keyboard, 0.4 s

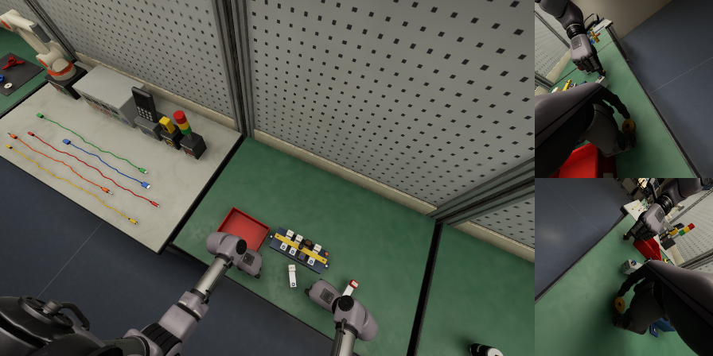R 180 967 2, 6 99 14, -84 -3 55, 18, tips 14 24 124, 22 69 125, 5 45 64, -12 42 56, -28 40 51. L -66 969 82, -3 100 -4, -92 -1 39, 18, tips 15 -24 124, 22 -69 125, 5 -45 64, -12 -42 57, -28 -40 52. Base. Camera 1806, 0 90 44, 100 0 0

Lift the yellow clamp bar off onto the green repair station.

R> r11 z3 middle 0 -1 7 ring 0 -1 6 little 0 -2 5 L> r13 z4 index -1 -1 0 middle 0 0 8 ring 0 1 7 little 0 2 5
